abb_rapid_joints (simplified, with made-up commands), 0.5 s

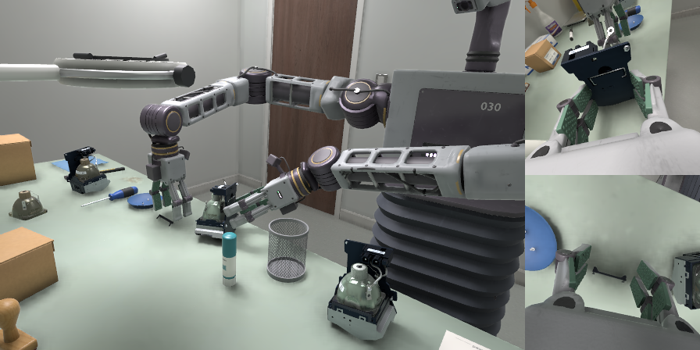R joints 37 97 -46 101 94 -84 -167, 431 -601 31, -7 1 -100, 13 99 0, 77. L joints 88 -10 -103 93 -149 40 63, 399 -405 66, 35 -78 -53, -93 -34 -11, 65. Torso joints 318. Camera 982 40 397, -79 -52 -31, -56 83 3
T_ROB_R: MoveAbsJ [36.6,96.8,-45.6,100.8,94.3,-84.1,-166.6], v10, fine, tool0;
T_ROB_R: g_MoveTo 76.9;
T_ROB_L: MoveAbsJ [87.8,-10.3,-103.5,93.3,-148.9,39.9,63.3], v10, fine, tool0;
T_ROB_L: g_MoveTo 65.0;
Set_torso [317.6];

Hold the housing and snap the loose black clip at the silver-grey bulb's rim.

T_ROB_R: MoveAbsJ [36.0,96.7,-46.2,101.0,94.0,-82.9,-166.0], v20, fine, tool0;
T_ROB_R: g_MoveTo 74.1;
T_ROB_L: MoveAbsJ [87.9,-10.4,-103.5,93.3,-148.6,39.9,63.1], v10, fine, tool0;
T_ROB_L: g_MoveTo 55.2;
